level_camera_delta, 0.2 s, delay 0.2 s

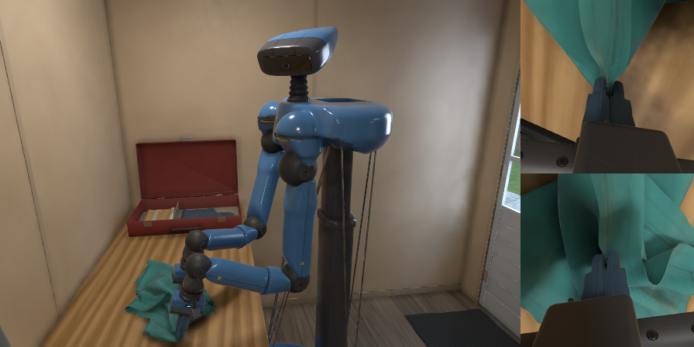R -289 731 1019, -30 95 -3, -90 -30 -32, 2. L -256 732 863, -30 95 -4, 94 30 15, 5. Base. Camera 785, -1 27 96, 100 2 0

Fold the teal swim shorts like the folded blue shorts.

R502504494500500499540 L502504495500501499495 B500500500
